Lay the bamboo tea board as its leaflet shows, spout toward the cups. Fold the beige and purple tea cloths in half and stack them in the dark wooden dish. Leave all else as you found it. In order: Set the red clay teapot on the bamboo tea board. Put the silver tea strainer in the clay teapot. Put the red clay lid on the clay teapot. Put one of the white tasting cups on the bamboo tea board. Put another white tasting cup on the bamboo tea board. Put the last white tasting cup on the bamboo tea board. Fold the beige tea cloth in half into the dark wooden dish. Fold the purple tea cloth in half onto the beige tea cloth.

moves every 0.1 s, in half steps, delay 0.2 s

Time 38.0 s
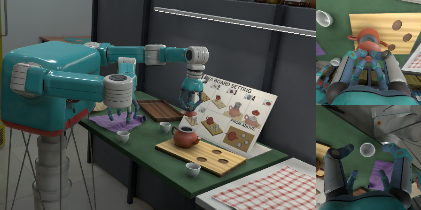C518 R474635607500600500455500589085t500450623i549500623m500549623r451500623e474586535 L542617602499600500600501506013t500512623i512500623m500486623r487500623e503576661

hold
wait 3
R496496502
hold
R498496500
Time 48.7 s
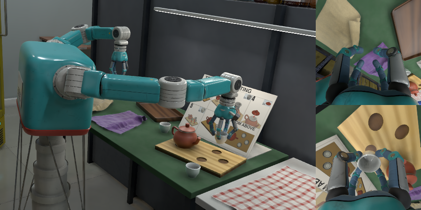C518 R574639591500600500412500547045t500473623i530500623m500531623r471500623e517586545 L457616715500600500576500565035t500524623i524500623m500476623r476500623e400574757

R498538496i486502495m502485495r512502496
R498522496i486502495m502485495r512502496 L500498498
R497514494i486502496m502485495r512502496
R498508496t500509498i486502496m502485495r512502496
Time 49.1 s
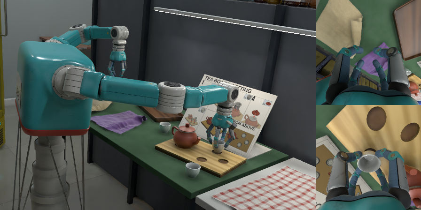C518 R573649591500600500412499547045t500473623i530500623m500531623r471500623e517591545 L456616715500600500576500565035t500524623i524500623m500476623r476500623e398574757

Ri486502496m502485495r512502496
Ri486502495m502485495r512502496 L500498500
Rt500509497i486502495m502485495r512502496
Rt500506498i490501497m502490497r509501498
